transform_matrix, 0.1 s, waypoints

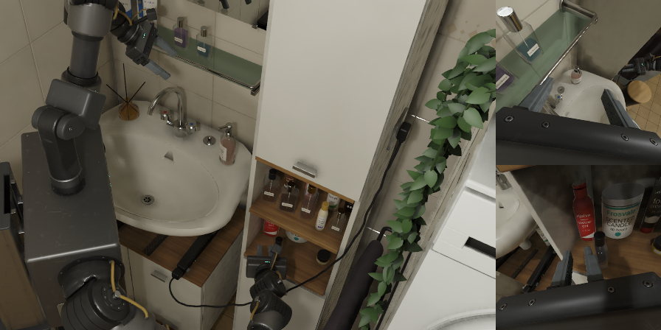R 544 48 102, 27 87 -42, 96 -29 0, 21. L 342 441 517, 70 -20 -68, -38 -91 -13, 82. Camera 128 -850 1518, 24 64 -73, 96 -27 7
right matrix: 0.122 0.956 0.268 0.544 0.403 -0.295 0.866 0.048 0.907 0.003 -0.421 0.102; gripper: 0.021
left matrix: 0.598 -0.383 0.704 0.342 -0.350 -0.915 -0.201 0.441 0.721 -0.126 -0.681 0.517; gripper: 0.082

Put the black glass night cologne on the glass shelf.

right matrix: 0.114 0.961 0.253 0.575 0.394 -0.277 0.876 0.040 0.912 -0.001 -0.410 0.080; gripper: 0.058
left matrix: 0.593 -0.382 0.709 0.342 -0.343 -0.916 -0.206 0.441 0.728 -0.121 -0.674 0.517
